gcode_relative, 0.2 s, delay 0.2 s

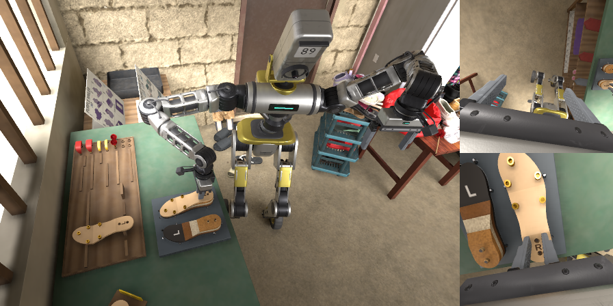R 331 -323 860, 2 -10 -99, -96 -27 0, 21. L 412 231 1230, 0 0 -100, 0 -100 0, 110. Base. Camera 983 -289 1787, -69 7 -72, 4 100 6

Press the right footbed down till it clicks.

T1 G91 G1 X4.9 Y-17.2 Z-4.2 A0.4 B0.2 C0.0 S0.0
